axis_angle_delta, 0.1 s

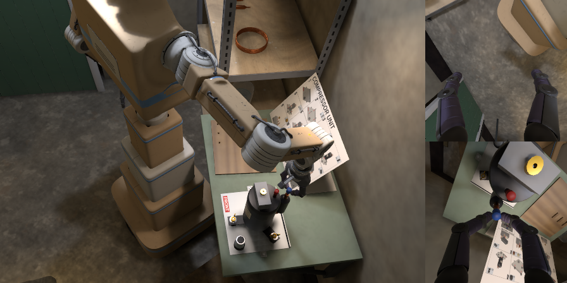R 190 -593 1057, 0 0 -100, -2 100 0, 11, tips 0 -14 146, 0 14 146. L 40 356 727, 7 6 -100, -69 -72 -9, 126, tips 0 74 146, 0 -73 147. Base. Camera -378 -858 2181, 35 42 -84, 81 -59 4

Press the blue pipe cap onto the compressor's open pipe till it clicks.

right position: 0.0 0.0 -0.7; rotation: -0.90 -0.43 -0.04 0.1; gripper: 0.0; thumb: 0.0 0.7 -0.3; index: 0.0 -1.1 -0.4
left thumb: 0.0 0.1 0.0; index: 0.0 0.0 0.0
